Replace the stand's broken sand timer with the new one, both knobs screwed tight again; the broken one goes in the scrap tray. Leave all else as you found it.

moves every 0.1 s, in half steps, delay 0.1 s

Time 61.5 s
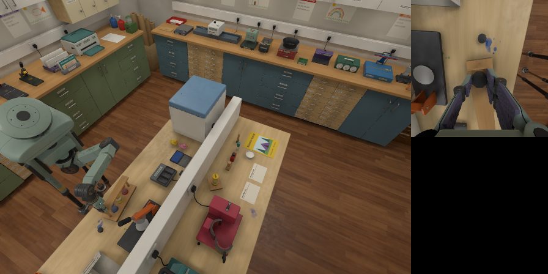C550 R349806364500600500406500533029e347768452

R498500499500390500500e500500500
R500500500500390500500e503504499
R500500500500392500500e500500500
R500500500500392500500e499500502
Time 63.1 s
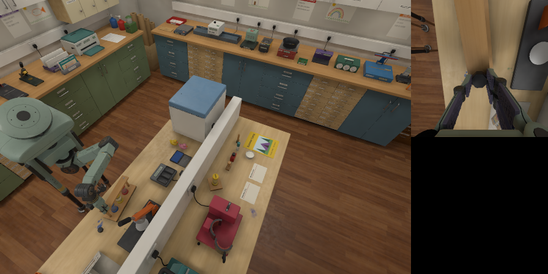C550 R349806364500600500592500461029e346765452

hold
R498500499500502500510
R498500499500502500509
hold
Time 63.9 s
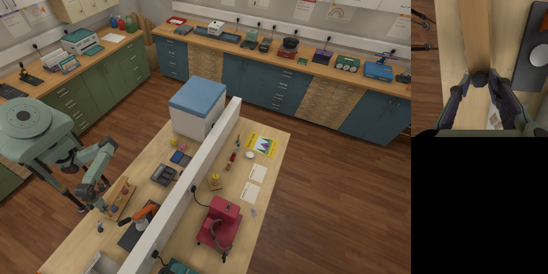C550 R349806364500600500592500460038e346765452

R500500500500604500500e523544489
R500500500500608500500
R500500500500608500500
R500500500500610500500e509520493
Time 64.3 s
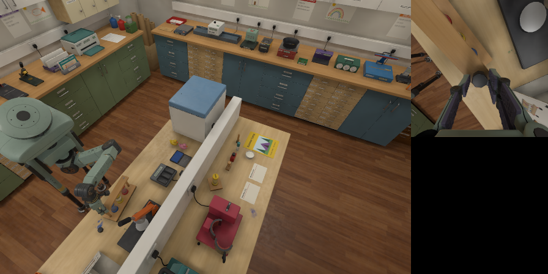C550 R349806364500600500548500412038e350773450

R500500500500608500500e504508495
R500500500501606498500e498496499
R500500500501608498500e500500500
R500500500500608500500e503506499
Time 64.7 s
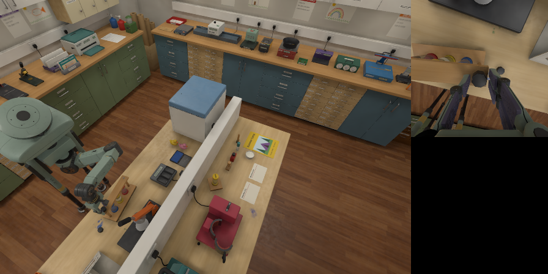C550 R349806364500600500471500404038e351776449

R500500500500606500500e500500500
R500502500500610500500e500502500
R500500500500608500500e497496501
R500500500500608500500e500500500
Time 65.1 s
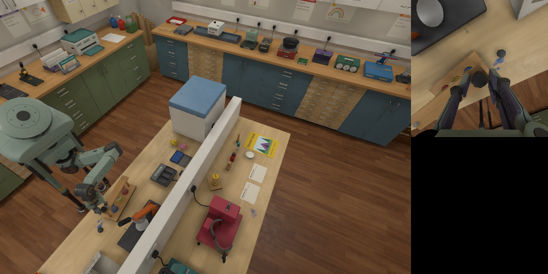C550 R349806364500600500412500453038e351776449

R500500500500606500500e499496502
R500500500500610500500e500500500
R500500500500610500500e497496501
R500500500500608500500
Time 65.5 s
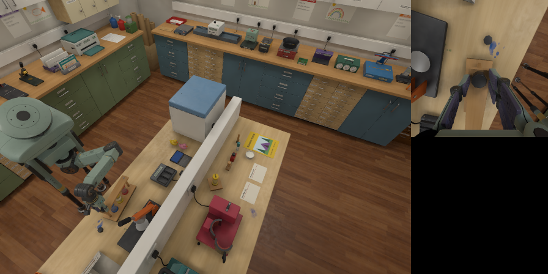C550 R349806364500600500404500529038e351776449

R500500500500608500500e500498500
R500500500500608500500
R500500500500608500500e497492503
R500502500500608500500e500500500
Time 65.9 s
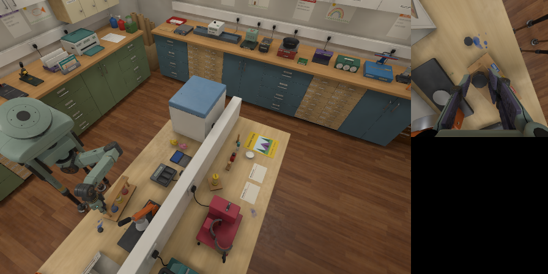C550 R349806364500600500453500588038e351776449

R502500501501608498500e497492503
R500500500500608500500e501502498
R500500500500608500500e500500500
R500500500500608500500e501502498
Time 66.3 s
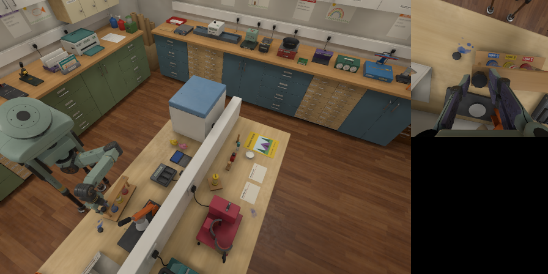C550 R349806364500600500529500596038e351776449

R500500500500610500500e503506497
R500500500500600500500e500498500
R500500500500564500500
hold
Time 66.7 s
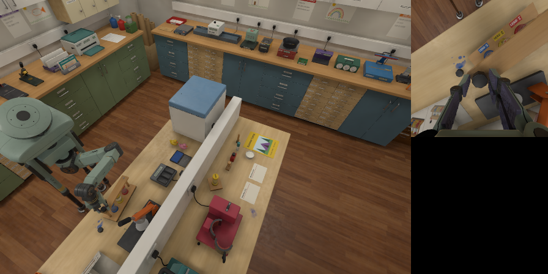C550 R349806364500600500587500548038e351776449

R500500500500504500500
R500500500500500500486
hold
hold
